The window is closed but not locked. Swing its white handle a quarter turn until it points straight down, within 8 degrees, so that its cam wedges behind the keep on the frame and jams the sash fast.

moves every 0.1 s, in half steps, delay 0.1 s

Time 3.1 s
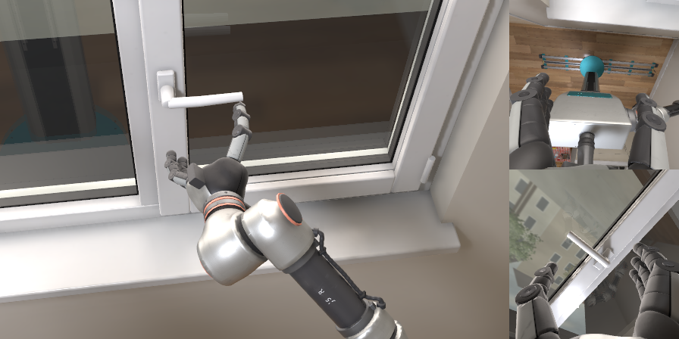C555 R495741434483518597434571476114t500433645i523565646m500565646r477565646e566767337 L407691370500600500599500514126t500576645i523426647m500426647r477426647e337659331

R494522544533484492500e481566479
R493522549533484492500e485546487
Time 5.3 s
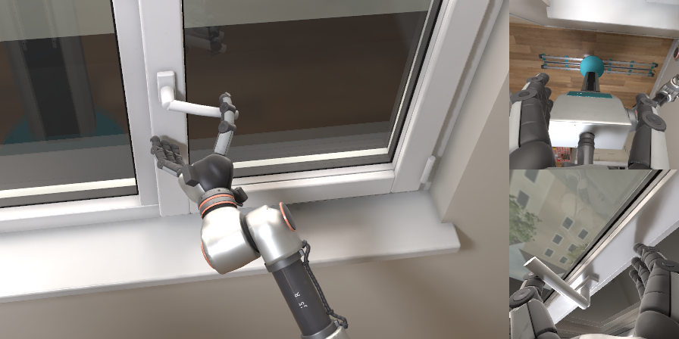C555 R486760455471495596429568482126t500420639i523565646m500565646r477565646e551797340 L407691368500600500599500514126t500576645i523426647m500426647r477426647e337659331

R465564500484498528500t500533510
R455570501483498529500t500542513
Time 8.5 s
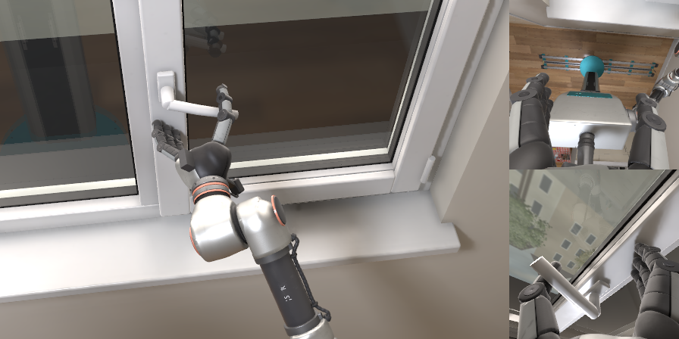C555 R488756459481496598426566488112t500438647i523567646m500567646r477567646e543802347 L407691368500600500599500514126t500576645i523426647m500426647r477426647e337659331

R497508524t500495502i500508501
R499504523t500496501i500507500
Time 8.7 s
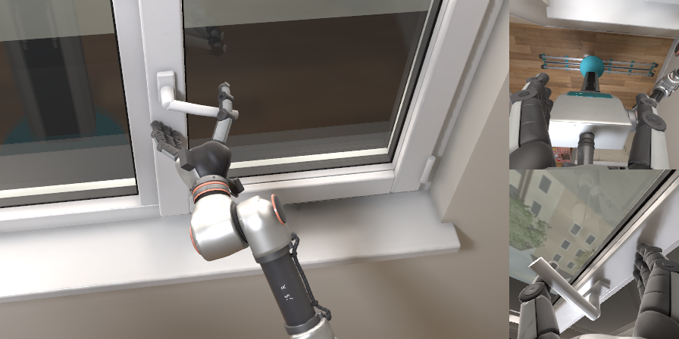C555 R488756460481496598426566488123t500431647i523572646m500572646r477572646e543802347 L407691368500600500599500514126t500576645i523426647m500426647r477426647e337659331

R499504520t500498500
R496504520t500499500i500500501
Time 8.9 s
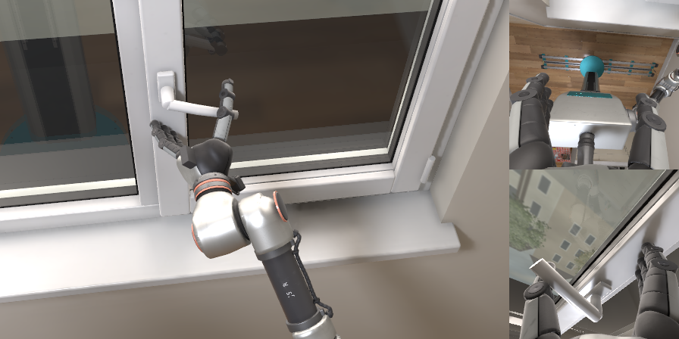C555 R488756460480497598426566487126t500428647i523577646m500575646r477574646e544801348 L408691368500600500599500514126t500576645i523426647m500426647r477426647e337659331

R496504520t500499500i500499502m500499501
Rt500499499i500497501
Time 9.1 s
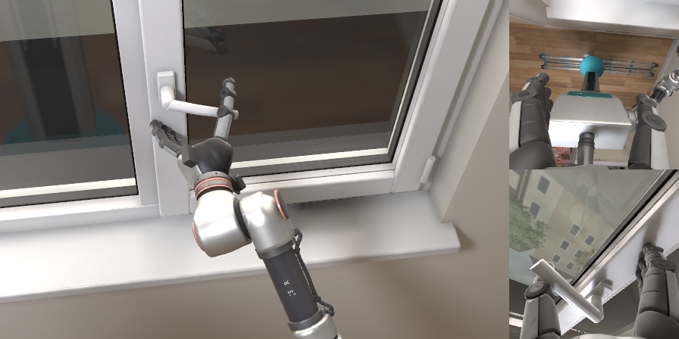C555 R488756461480497598426566486126t500426646i523578646m500575646r477575646e544801348 L408691368500600500599500514126t500576645i523426647m500426647r477426647e337659331

Ri500498501
R493506519t500499499i500498500m500497501
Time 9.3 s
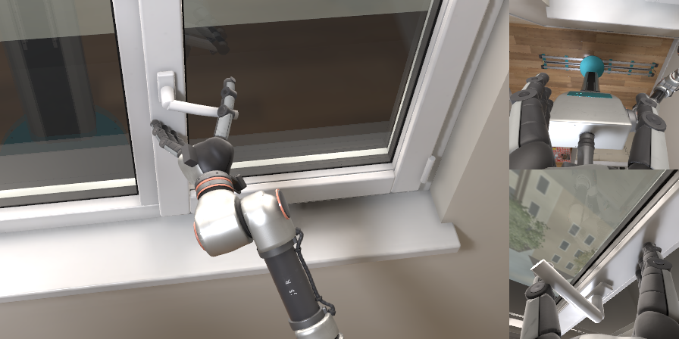C555 R488756461479498598426566486126t500426646i523578646m500576646r477575646e545800348 L408691368500600500599500514126t500576645i523426647m500426647r477426647e337659331

Ri500495501m500497501
R495504518t500498499m500497501
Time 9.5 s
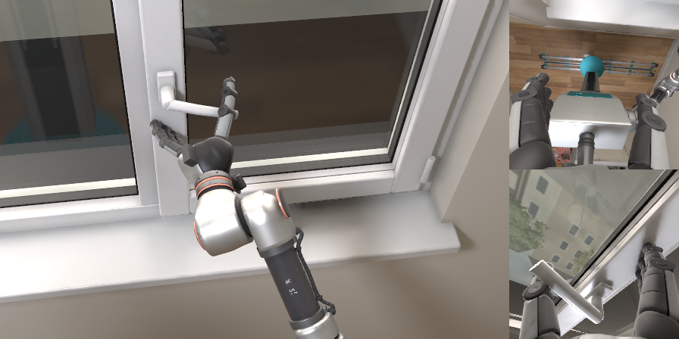C555 R488756461479498598426566485126t500426645i523578646m500575646r477574646e545800348 L408691368500600500599500514126t500576645i523426647m500426647r477426647e337659331

Ri500494502
Rt500499500
Ri500493503m500497502
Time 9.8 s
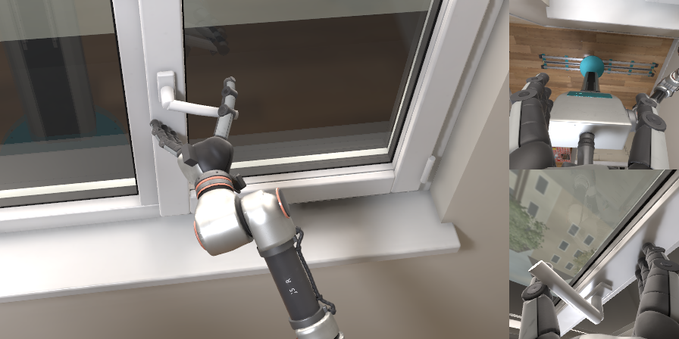C555 R488756461479498598426565485126t500424645i523577645m500575646r477574646e545800348 L408691368500600500599500514126t500576645i523426647m500426647r477426647e337659331

R498502513507506499500i500492503
R501500501509504495500m500496502r500499501
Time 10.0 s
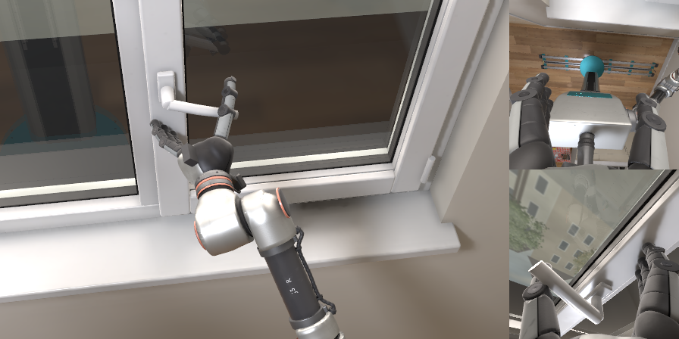C555 R488756461479498598426565485126t500423645i523577645m500575646r477574646e545800348 L408691368500600500599500514126t500576645i523426647m500426647r477426647e337659331

R510492491511504488500i500491503
R528472486514502479500i500492503
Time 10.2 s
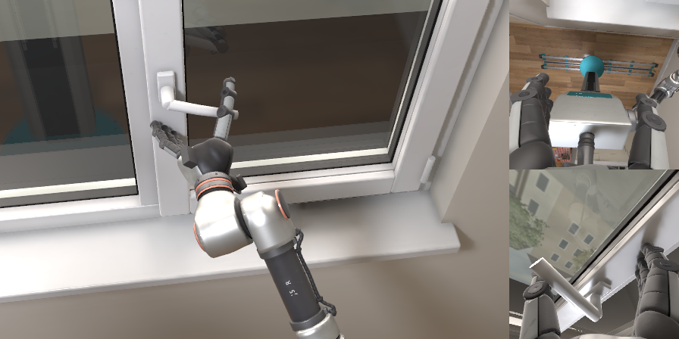C555 R488756460479497598428568487126t500424645i523575646m500574647r477574647e545800347 L407691369500600500599500514126t500576645i523426647m500426647r477426647e337659331

R543454488517500471500m500499500e556436476
R547448492516500467500i500500501m500501499r500500499e565412479
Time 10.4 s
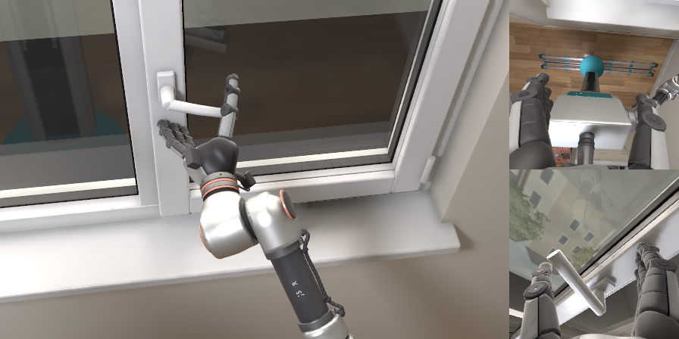C555 R492752459479493597435575491126t500424645i523569648m500572648r477574647e549797345 L407691370500600500599500514126t500576645i523426647m500426647r477426647e337659331

R545446497513498467500i500504499m500502499e558408480
R540452502513498467500i500505498m500502499e548410481
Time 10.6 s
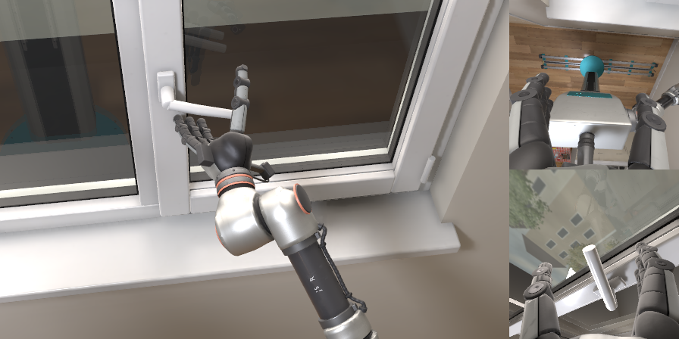C555 R497746458478491597445584495126t500424645i523570648m500572647r477573647e557787342 L407691369500600500599500514126t500576645i523426647m500426647r477426647e337659331

R529460506511498468500r500501500
R514462504509498471500
